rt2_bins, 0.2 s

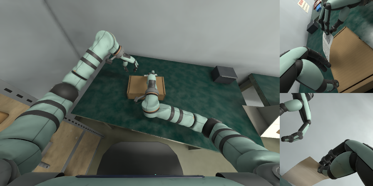R 519 -61 955, 86 -10 -50, 50 -6 87, 0, tips 13 33 104, 18 41 105, 4 44 105. L 569 55 947, 0 0 -100, -13 99 0, 30, tips 13 -18 104, 18 -61 105, 3 -61 106. Base. Head 0 49. Camera 141 1 1346, 55 0 -83, 0 -100 0

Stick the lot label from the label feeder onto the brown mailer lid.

0 126 128 118 128 127 128 255 128 128 128 128 128 128 128 128 128 127 102 121 128 128 128 161 128 128 128 128 128 128 128 128 128 128 128 128 128 128
